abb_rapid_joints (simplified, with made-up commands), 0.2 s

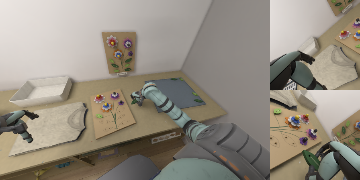R joints 14 36 -7 121 63 -100 46, 448 -264 94, 0 0 -100, 98 22 0, 14, tips 14 21 91, 15 57 91, 6 37 53. L joints 43 47 -16 136 106 -149 116, 420 206 253, 0 0 -100, -100 0 0, 81, tips 13 10 103, 18 -89 104, 3 -90 105. Torso joints 275. Base. Head -30 40. Camera 114 -43 606, 60 -38 -70, -50 -87 5
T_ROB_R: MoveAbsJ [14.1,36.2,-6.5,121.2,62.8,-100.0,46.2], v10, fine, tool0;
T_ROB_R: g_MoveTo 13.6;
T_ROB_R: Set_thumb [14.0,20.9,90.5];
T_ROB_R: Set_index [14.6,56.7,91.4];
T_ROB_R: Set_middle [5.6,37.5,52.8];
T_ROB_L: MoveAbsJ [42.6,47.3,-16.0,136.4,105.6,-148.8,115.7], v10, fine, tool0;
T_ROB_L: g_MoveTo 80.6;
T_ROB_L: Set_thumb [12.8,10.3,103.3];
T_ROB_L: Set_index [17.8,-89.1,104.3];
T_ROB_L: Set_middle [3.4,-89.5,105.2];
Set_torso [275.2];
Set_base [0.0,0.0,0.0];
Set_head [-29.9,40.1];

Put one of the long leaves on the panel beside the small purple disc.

T_ROB_R: MoveAbsJ [19.8,31.8,-12.8,119.0,60.3,-102.0,48.2], v300, fine, tool0;
T_ROB_R: g_MoveTo 0.0;
T_ROB_R: Set_thumb [13.9,24.1,89.3];
T_ROB_R: Set_index [15.4,51.6,89.8];
T_ROB_R: Set_middle [5.6,37.5,52.7];
T_ROB_L: MoveAbsJ [42.5,47.4,-16.0,136.4,105.6,-148.8,115.7], v10, fine, tool0;
Set_base [0.1,0.0,0.0];
